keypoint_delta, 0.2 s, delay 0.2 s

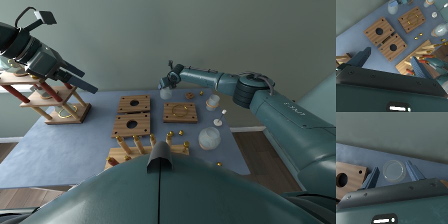R -15 442 592, -30 77 56, 88 0 47, 74. L -266 212 310, 37 87 34, 68 0 -73, 110. Base. Head -3 50. Camera 532, 0 77 64, 100 0 0

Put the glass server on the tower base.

R501515500499500500499500499 L500500500 B500500500
